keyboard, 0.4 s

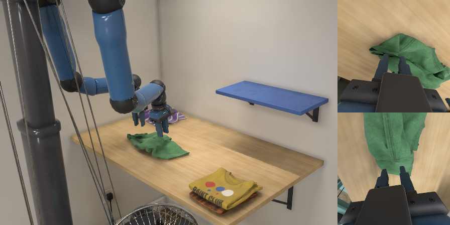R -54 699 1648, 8 99 11, 63 -14 77, 30. L -176 719 1826, 7 100 6, 92 -4 -40, 27. Base. Camera 815, -1 34 94, 100 4 0

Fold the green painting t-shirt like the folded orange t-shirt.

R> a10 f8 w12 q6 L> d7 f5 s3 q3
